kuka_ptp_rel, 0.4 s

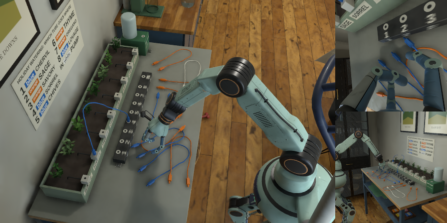R joints 21 37 103 76 37 49, 567 -84 894, 48 40 -78, -53 -57 -63, 61, tips 0 26 109, 39 23 147, -39 22 147. Torso joints 275. Base. Camera 342 663 2072, 11 -63 -77, -98 -17 1

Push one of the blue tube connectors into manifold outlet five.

PTP_REL {A1 0.75, A2 3.65, A3 -0.43, A4 4.45, A5 1.47, A6 -2.39}
GRIP(61.3)
